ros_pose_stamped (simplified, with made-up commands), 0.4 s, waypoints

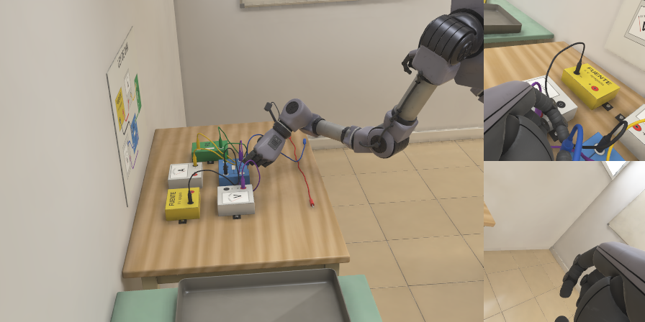R 468 -341 208, 21 -9 -97, 96 -15 22, 10, tips 16 28 109, 22 64 110, 5 43 74, -11 40 66, -27 37 60. L 600 402 90, 67 22 -71, 45 -88 15, 1, tips 15 -34 108, 22 -55 110, 5 -46 62, -12 -43 56, -28 -40 51. Base. Camera -706 1596 918, 67 -61 -42, -69 -72 -6
right_pose: {position: {x: 0.4681, y: -0.3413, z: 0.2085}, orientation: {x: 0.757, y: 0.644, z: 0.051, w: 0.101}}
right_gripper: {position: 0.0102}
right_thumb: {thumb_x: 0.0155, thumb_y: 0.0284, thumb_z: 0.1087}
right_index: {index_x: 0.0224, index_y: 0.0639, index_z: 0.1099}
right_middle: {middle_x: 0.0050, middle_y: 0.0433, middle_z: 0.0743}
right_ring: {ring_x: -0.0113, ring_y: 0.0400, ring_z: 0.0659}
right_little: {little_x: -0.0270, little_y: 0.0373, little_z: 0.0595}
left_pose: {position: {x: 0.6000, y: 0.4022, z: 0.0899}, orientation: {x: -0.892, y: -0.242, z: -0.382, w: 0.019}}
left_gripper: {position: 0.0010}
left_thumb: {thumb_x: 0.0145, thumb_y: -0.0343, thumb_z: 0.1080}
left_index: {index_x: 0.0216, index_y: -0.0548, index_z: 0.1096}
left_middle: {middle_x: 0.0050, middle_y: -0.0456, middle_z: 0.0620}
left_ring: {ring_x: -0.0118, ring_y: -0.0434, ring_z: 0.0558}
left_little: {little_x: -0.0277, little_y: -0.0398, little_z: 0.0509}
base: {forward: 0.0000, left: 0.0000, turn_left: 0.000}

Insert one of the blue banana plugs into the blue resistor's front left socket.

right_thumb: {thumb_x: 0.0154, thumb_y: 0.0278, thumb_z: 0.1087}
right_index: {index_x: 0.0225, index_y: 0.0639, index_z: 0.1099}
right_middle: {middle_x: 0.0050, middle_y: 0.0431, middle_z: 0.0738}
right_ring: {ring_x: -0.0116, ring_y: 0.0400, ring_z: 0.0660}
right_little: {little_x: -0.0273, little_y: 0.0375, little_z: 0.0592}
left_pose: {position: {x: 0.6108, y: 0.4037, z: 0.0879}, orientation: {x: -0.891, y: -0.247, z: -0.381, w: 0.012}}
left_gripper: {position: 0.0000}
left_thumb: {thumb_x: 0.0167, thumb_y: -0.0408, thumb_z: 0.1050}
left_index: {index_x: 0.0216, index_y: -0.0470, index_z: 0.1047}
left_middle: {middle_x: 0.0050, middle_y: -0.0452, middle_z: 0.0624}
left_ring: {ring_x: -0.0117, ring_y: -0.0430, ring_z: 0.0558}
left_little: {little_x: -0.0273, little_y: -0.0394, little_z: 0.0512}
base: {forward: 0.0000, left: -0.0001, turn_left: 0.000}
